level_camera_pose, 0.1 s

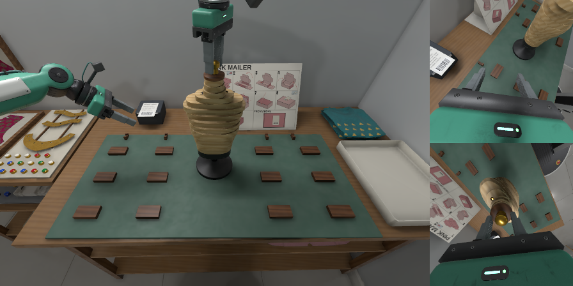R -2 191 482, -1 100 0, -43 0 -90, 42. L -283 380 525, 66 71 24, 37 -4 -93, 72. Base. Head 0 44. Camera 1398, 0 70 72, 100 0 0
R499548371499600500457500410042 L429595381566571524537496407072 B500500500 E500500

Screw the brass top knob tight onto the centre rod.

R499548371500600500459500409042 E501500
